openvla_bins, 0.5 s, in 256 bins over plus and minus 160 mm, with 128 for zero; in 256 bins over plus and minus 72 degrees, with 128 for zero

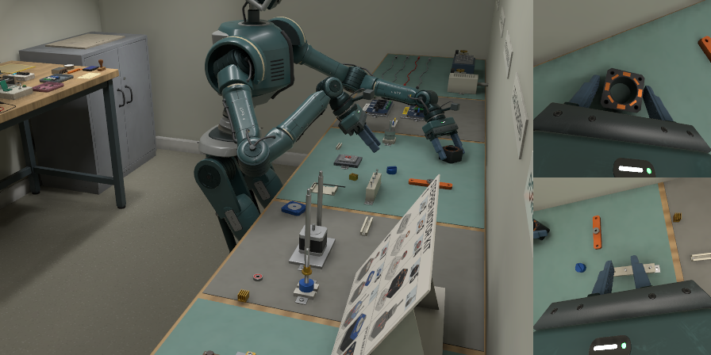R 311 -93 1647, 64 75 15, -25 39 -89, 31. L 621 -80 1924, 34 91 -24, -86 20 -47, 76. Base. Camera 714, 0 -92 -40

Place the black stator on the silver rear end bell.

128 128 128 128 128 128 71 128 128 128 128 128 128 104 128 128 128
